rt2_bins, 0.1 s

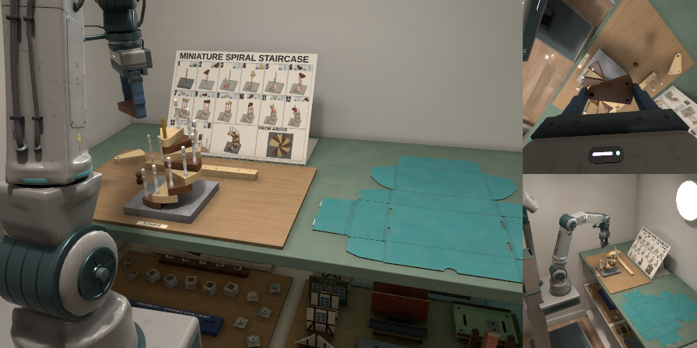R 495 115 235, 0 0 -100, 75 67 0, 81. Camera -319 -363 511, 87 22 -44, 23 -97 -3

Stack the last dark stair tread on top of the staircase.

0 132 124 128 128 128 128 91
